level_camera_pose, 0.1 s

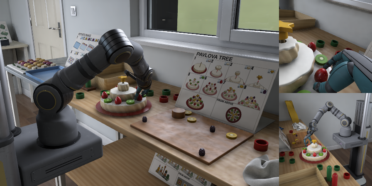R -5 445 1263, -39 87 31, 62 0 79, 23, tips 12 14 104, 13 64 105, 6 36 62. Base. Camera 515, 0 32 95, 100 1 0
R499611566461587531562500579023t500500500i500500500m500500500 B500500500

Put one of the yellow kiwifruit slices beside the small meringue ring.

R500607565461587531562500578024i500499500m500501499
